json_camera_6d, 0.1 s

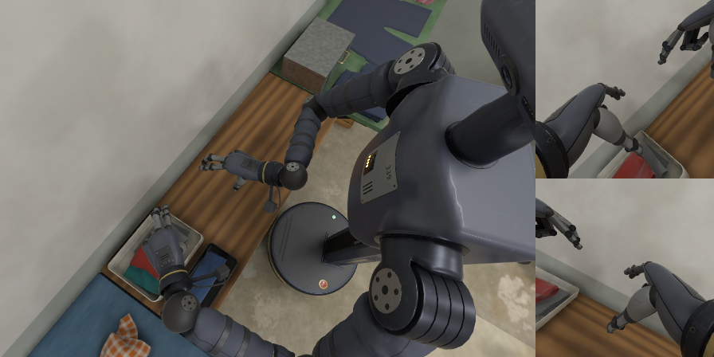R -139 -4 699, -66 26 70, -69 -58 -43, 96, tips 15 -12 123, 24 106 124, 6 106 126, -10 40 66, -22 39 59. L -251 131 636, -27 -19 94, 38 88 29, 96, tips 15 13 123, 24 -106 124, 6 -106 126, -10 -40 66, -21 -39 59. Base. Camera 876, 7 -38 -92
{"right": {"position": [-0.139, -0.004, 0.699], "rotation": [-0.297, 0.770, -0.565, -0.690, -0.582, -0.431], "gripper": 0.096, "thumb": [0.015, -0.012, 0.123], "index": [0.024, 0.106, 0.124], "middle": [0.006, 0.106, 0.126], "ring": [-0.010, 0.040, 0.066], "little": [-0.022, 0.039, 0.059]}, "left": {"position": [-0.251, 0.131, 0.636], "rotation": [0.886, -0.434, 0.161, 0.379, 0.880, 0.286], "gripper": 0.096, "thumb": [0.015, 0.013, 0.123], "index": [0.024, -0.106, 0.124], "middle": [0.006, -0.106, 0.126], "ring": [-0.010, -0.040, 0.066], "little": [-0.021, -0.039, 0.059]}, "base": [0.000, 0.000, 0.000]}

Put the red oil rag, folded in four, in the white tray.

{"right": {"position": [-0.139, -0.004, 0.699], "rotation": [-0.297, 0.770, -0.565, -0.689, -0.583, -0.431], "gripper": 0.096, "thumb": [0.015, -0.012, 0.123], "index": [0.024, 0.106, 0.124], "middle": [0.006, 0.106, 0.126], "ring": [-0.010, 0.040, 0.066], "little": [-0.021, 0.040, 0.059]}, "left": {"position": [-0.251, 0.131, 0.636], "rotation": [0.888, -0.432, 0.161, 0.377, 0.881, 0.286], "gripper": 0.096, "thumb": [0.015, 0.013, 0.123], "index": [0.024, -0.106, 0.124], "middle": [0.006, -0.107, 0.126], "ring": [-0.010, -0.040, 0.066], "little": [-0.021, -0.040, 0.058]}, "base": [-0.027, 0.001, -0.109]}
